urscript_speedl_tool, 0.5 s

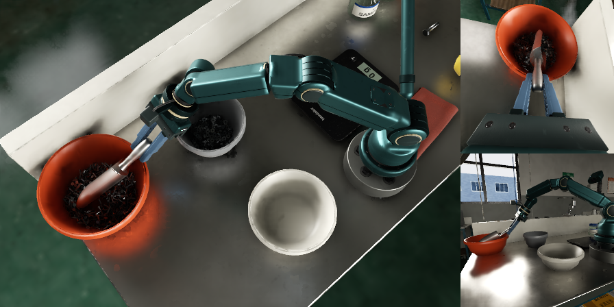R -209 830 391, -59 77 -25, -59 -19 78, 21. Camera 936, -3 91 42, 100 3 0

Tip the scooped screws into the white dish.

speedl(in_tool([-0.020, -0.004, -0.012, -0.21, 0.22, -0.44]), a=5)
rq_move(255)
